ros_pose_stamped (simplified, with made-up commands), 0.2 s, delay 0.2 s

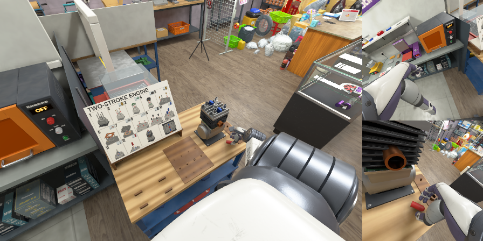R 304 -668 48, 23 13 -96, 48 -88 0, 32, tips 15 24 125, 24 70 125, 7 71 126, -10 40 66, -21 39 59. L 395 466 514, 0 -17 -98, -100 -1 0, 96, tips 15 12 123, 21 -106 124, 4 -106 125, -13 -107 122, -28 -104 102. Base. Head -44 47. Camera 107 -56 824, 49 -48 -73, -70 -72 0
right_pose: {position: {x: 0.3042, y: -0.6676, z: 0.0479}, orientation: {x: -0.960, y: -0.246, z: -0.128, w: 0.034}}
right_gripper: {position: 0.0318}
right_thumb: {thumb_x: 0.0148, thumb_y: 0.0237, thumb_z: 0.1246}
right_index: {index_x: 0.0236, index_y: 0.0704, index_z: 0.1252}
right_middle: {middle_x: 0.0068, middle_y: 0.0707, middle_z: 0.1258}
right_ring: {ring_x: -0.0098, ring_y: 0.0405, ring_z: 0.0663}
right_little: {little_x: -0.0211, little_y: 0.0395, little_z: 0.0594}
left_pose: {position: {x: 0.3948, y: 0.4662, z: 0.5144}, orientation: {x: 0.706, y: -0.702, z: 0.062, w: 0.061}}
left_gripper: {position: 0.0960}
left_thumb: {thumb_x: 0.0150, thumb_y: 0.0120, thumb_z: 0.1231}
left_index: {index_x: 0.0211, index_y: -0.1056, index_z: 0.1242}
left_middle: {middle_x: 0.0040, middle_y: -0.1062, middle_z: 0.1253}
left_ring: {ring_x: -0.0126, ring_y: -0.1069, ring_z: 0.1215}
left_little: {little_x: -0.0282, little_y: -0.1044, little_z: 0.1022}
base: {forward: 0.0000, left: 0.0000, turn_left: 0.000}
head: {pan: -0.770, tilt: 0.819}

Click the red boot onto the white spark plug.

right_pose: {position: {x: 0.3053, y: -0.6679, z: 0.0369}, orientation: {x: -0.960, y: -0.248, z: -0.126, w: 0.035}}
right_gripper: {position: 0.0320}
right_thumb: {thumb_x: 0.0149, thumb_y: 0.0236, thumb_z: 0.1246}
right_index: {index_x: 0.0236, index_y: 0.0705, index_z: 0.1252}
right_middle: {middle_x: 0.0067, middle_y: 0.0707, middle_z: 0.1258}
right_ring: {ring_x: -0.0099, ring_y: 0.0407, ring_z: 0.0654}
right_little: {little_x: -0.0217, little_y: 0.0395, little_z: 0.0589}
left_pose: {position: {x: 0.3950, y: 0.4664, z: 0.5142}, orientation: {x: 0.706, y: -0.702, z: 0.062, w: 0.061}}
base: {forward: 0.0001, left: -0.0001, turn_left: 0.000}
